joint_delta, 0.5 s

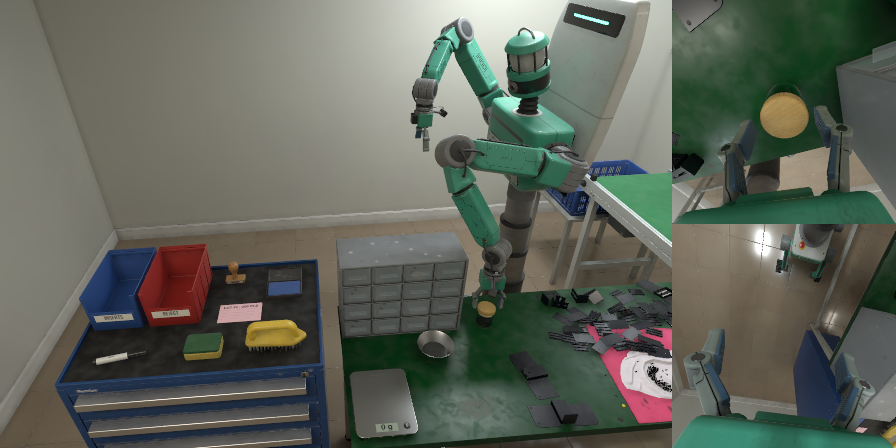R joints 152 16 47 114 -35 -62 58, 385 -111 455, 0 0 -100, 0 100 0, 116. L joints 107 -5 -28 134 -53 37 -55, 257 413 87, 0 0 -100, 99 -12 0, 70. Torso joints 402. Base. Camera 804 1527 1145, -4 -85 -53, -100 7 -4

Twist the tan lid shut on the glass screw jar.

L509496498509500502499460 B500500500
